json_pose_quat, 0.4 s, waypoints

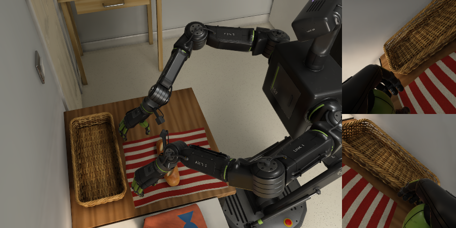R 645 -103 76, -1 0 -100, 100 0 -1, 76, tips 15 1 124, 21 92 126, 4 92 126, -13 92 121, -26 90 109. L 647 129 77, -1 1 -100, -100 1 1, 31, tips 15 -24 124, 21 -69 125, 4 -69 125, -12 -70 122, -27 -72 109. Base. Camera 706 713 1156, -16 -63 -76, -97 24 0
{"right": {"position": [0.645, -0.103, 0.076], "rotation": [0.001, -0.705, -0.709, 0.003], "gripper": 0.076, "thumb": [0.015, 0.001, 0.124], "index": [0.021, 0.092, 0.126], "middle": [0.004, 0.092, 0.126], "ring": [-0.013, 0.092, 0.121], "little": [-0.026, 0.090, 0.109]}, "left": {"position": [0.647, 0.129, 0.077], "rotation": [0.000, 0.704, -0.711, -0.005], "gripper": 0.031, "thumb": [0.015, -0.024, 0.124], "index": [0.021, -0.069, 0.125], "middle": [0.004, -0.069, 0.125], "ring": [-0.012, -0.070, 0.122], "little": [-0.027, -0.072, 0.109]}, "base": [0.000, 0.000, 0.000]}

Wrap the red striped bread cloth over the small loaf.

{"right": {"position": [0.654, -0.099, 0.035], "rotation": [0.003, -0.705, -0.710, 0.001], "gripper": 0.053, "thumb": [0.015, 0.013, 0.124], "index": [0.021, 0.083, 0.125], "middle": [0.004, 0.083, 0.125], "ring": [-0.013, 0.079, 0.122], "little": [-0.027, 0.081, 0.109]}, "left": {"position": [0.663, 0.133, 0.038], "rotation": [0.000, 0.707, -0.707, -0.001], "gripper": 0.048, "thumb": [0.015, -0.015, 0.124], "index": [0.021, -0.078, 0.125], "middle": [0.004, -0.078, 0.125], "ring": [-0.012, -0.079, 0.122], "little": [-0.027, -0.081, 0.109]}}
